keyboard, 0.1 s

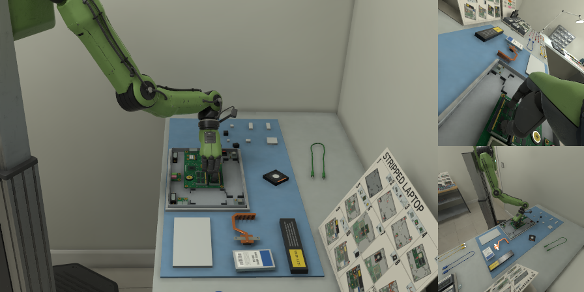R 19 943 1482, 2 100 -1, 5 -1 -100, 15, tips 15 26 124, 15 68 125, 6 43 74, -10 40 66. Base. Camera 978, 2 49 87, 100 -4 0

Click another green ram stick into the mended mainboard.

> f3 w1 i1
